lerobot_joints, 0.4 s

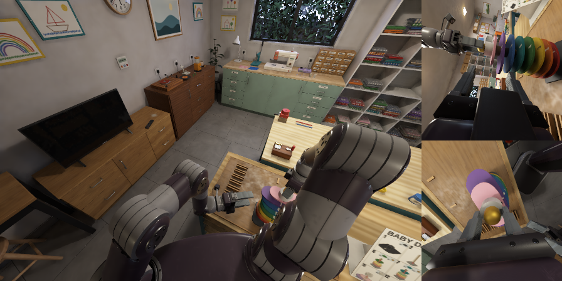R joints 45 1 28 115 0 37 -83, 268 -401 348, -1 1 -100, -61 79 2, 47. L joints -42 40 50 91 -48 -91 -91, 279 -227 300, 1 -100 -1, -1 1 -100, 70. Torso joints 806. Base. Camera 23 -14 946, 72 -10 -69, -14 -99 0
{"right_j1.pos": 45.5, "right_j2.pos": 0.9, "right_j3.pos": 28.0, "right_j4.pos": 114.6, "right_j5.pos": -0.1, "right_j6.pos": 37.3, "right_j7.pos": -82.9, "right_grip.pos": 50, "left_j1.pos": -41.5, "left_j2.pos": 40.4, "left_j3.pos": 49.8, "left_j4.pos": 91.2, "left_j5.pos": -48.1, "left_j6.pos": -90.6, "left_j7.pos": -90.6, "left_grip.pos": 74, "t1.pos": 805.6, "forward.pos": 0.0, "left.pos": 0.0, "turn_left.pos": 0.0}

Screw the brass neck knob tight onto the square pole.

{"right_j1.pos": 45.1, "right_j2.pos": 0.8, "right_j3.pos": 28.1, "right_j4.pos": 114.7, "right_j5.pos": -0.6, "right_j6.pos": 37.0, "right_j7.pos": -138.5, "right_grip.pos": 50, "left_j1.pos": -41.5, "left_j2.pos": 40.4, "left_j3.pos": 49.8, "left_j4.pos": 91.2, "left_j5.pos": -48.1, "left_j6.pos": -90.6, "left_j7.pos": -90.6, "left_grip.pos": 74, "t1.pos": 805.5, "forward.pos": 0.1, "left.pos": 0.0, "turn_left.pos": 0.0}
